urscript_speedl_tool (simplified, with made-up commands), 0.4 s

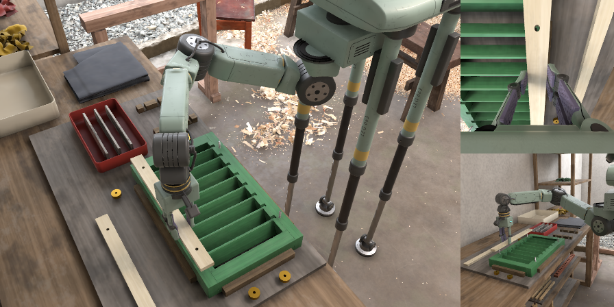R -119 860 627, 0 100 0, -85 0 -52, 33. Base. Camera 981, 0 71 71, 100 0 0

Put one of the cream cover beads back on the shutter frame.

speedl(in_tool([-0.001, -0.005, 0.035, 0.00, 0.00, 0.00]), a=5)
rq_move(255)
set_base([0.000, 0.000, 0.000])
